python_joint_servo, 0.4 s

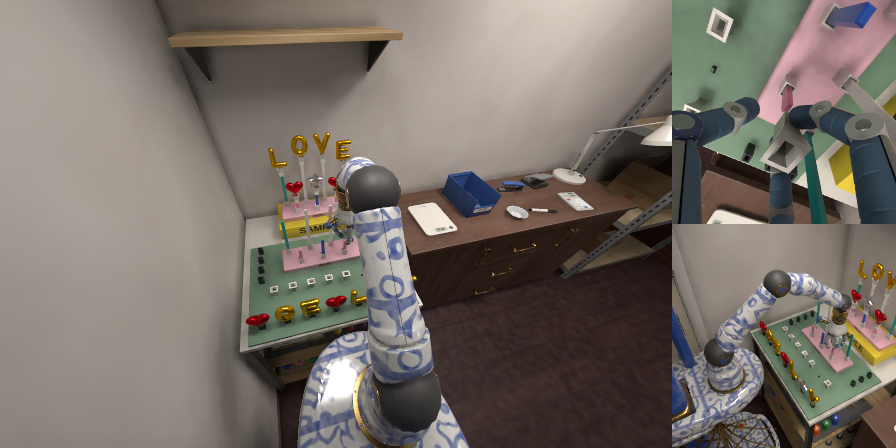R joints 1 42 -7 85 6 55 -9, 582 -49 157, -3 0 -100, 100 0 -3, 25, tips 0 -31 147, 14 5 142, -15 4 142. Torso joints 587. Base. Head -14 45. Camera 19 131 814, 68 -17 -71, -24 -97 0
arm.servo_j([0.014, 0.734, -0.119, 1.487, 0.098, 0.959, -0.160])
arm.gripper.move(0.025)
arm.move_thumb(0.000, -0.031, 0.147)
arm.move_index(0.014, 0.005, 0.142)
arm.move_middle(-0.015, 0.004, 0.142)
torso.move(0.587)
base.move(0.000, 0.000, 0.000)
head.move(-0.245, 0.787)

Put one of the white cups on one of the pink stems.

arm.servo_j([0.021, 0.777, -0.110, 1.485, 0.098, 0.926, -0.178])
arm.gripper.move(0.010)
arm.move_index(0.001, 0.002, 0.135)
arm.move_middle(-0.002, 0.001, 0.136)
